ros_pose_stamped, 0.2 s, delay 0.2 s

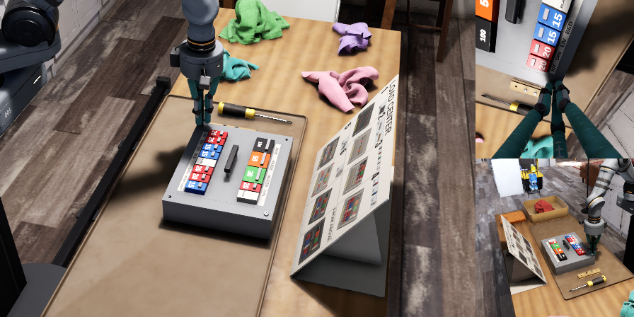R 507 235 933, 0 0 -100, -46 -89 0, 9. Base. Camera 836 -934 1837, -15 75 -65, 97 22 3
pose: {position: {x: 0.5068, y: 0.2351, z: 0.9327}, orientation: {x: 0.972, y: -0.236, z: 0.001, w: 0.001}}
gripper: {position: 0.0095}
base: {forward: 0.0000, left: 0.0000, turn_left: 0.000}

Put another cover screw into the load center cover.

pose: {position: {x: 0.5068, y: 0.2351, z: 0.9310}, orientation: {x: 0.972, y: -0.236, z: 0.000, w: -0.003}}
gripper: {position: 0.0061}
